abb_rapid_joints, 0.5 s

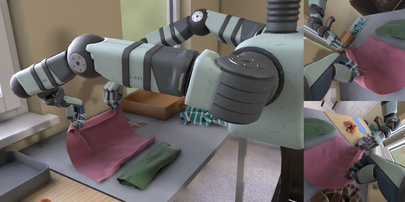R joints 110 10 31 57 -12 -53 -79, 606 -49 865, 1 4 -100, 1 100 4, 0, tips 13 40 101, 18 47 104, 3 49 104, -10 44 102. L joints 105 13 4 43 -61 -53 -46, 600 143 865, -1 -5 -100, -3 100 -5, 0, tips 14 -39 102, 18 -49 105, 3 -48 104, -11 -44 102. Torso joints 643. Base. Camera -79 681 1223, 55 -77 -33, -82 -57 -4
T_ROB_R: MoveAbsJ [109.7,9.8,30.6,56.8,-11.9,-52.9,-78.5], vmax, fine, tool0;
T_ROB_R: g_MoveTo 0.0;
T_ROB_R: Set_thumb [12.8,40.1,100.9];
T_ROB_R: Set_index [18.2,46.9,104.5];
T_ROB_R: Set_middle [2.9,49.3,104.2];
T_ROB_R: Set_ring [-10.2,44.2,102.5];
T_ROB_L: MoveAbsJ [105.4,12.5,4.1,42.9,-60.5,-52.7,-46.3], vmax, fine, tool0;
T_ROB_L: g_MoveTo 0.0;
T_ROB_L: Set_thumb [13.6,-38.5,101.8];
T_ROB_L: Set_index [18.4,-48.9,104.8];
T_ROB_L: Set_middle [3.2,-47.7,104.4];
T_ROB_L: Set_ring [-10.7,-44.3,102.2];
Set_torso [643.1];
Set_base [0.0,0.0,0.0];

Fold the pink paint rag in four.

T_ROB_R: MoveAbsJ [111.9,9.9,30.5,58.1,-11.7,-53.0,-77.9], vmax, fine, tool0;
T_ROB_R: Set_thumb [15.1,51.7,95.2];
T_ROB_R: Set_index [17.1,37.3,100.5];
T_ROB_R: Set_middle [3.7,45.1,102.3];
T_ROB_R: Set_ring [-10.2,44.1,102.5];
T_ROB_L: MoveAbsJ [107.4,12.9,4.3,43.8,-61.0,-53.6,-45.3], vmax, fine, tool0;
T_ROB_L: g_MoveTo 0.3;
T_ROB_L: Set_thumb [14.7,-52.1,95.2];
T_ROB_L: Set_index [17.1,-38.4,100.5];
T_ROB_L: Set_middle [3.5,-43.3,102.3];
T_ROB_L: Set_ring [-10.7,-45.0,102.1];
